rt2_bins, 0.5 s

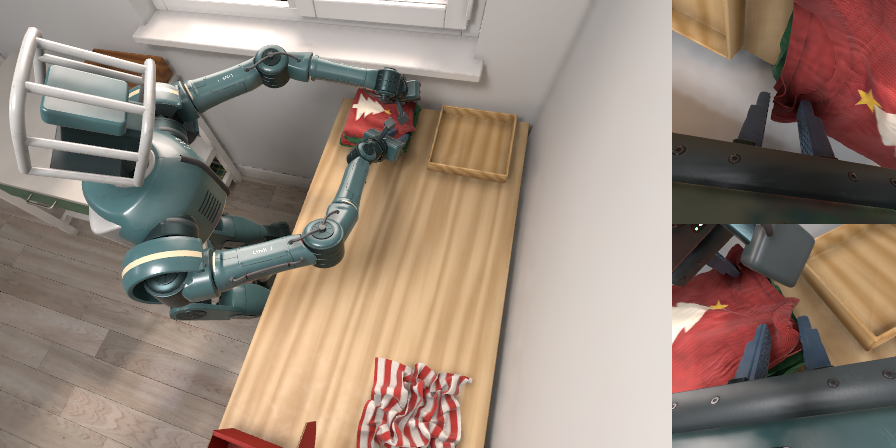R 646 129 99, 68 52 -52, 62 -79 1, 30. L 717 241 106, 43 35 -83, -86 44 -26, 30. Base. Camera 402 -562 1045, -1 45 -89, 95 -26 -14

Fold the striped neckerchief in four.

0 156 111 129 120 127 128 178 153 109 128 107 102 119 179 128 128 128
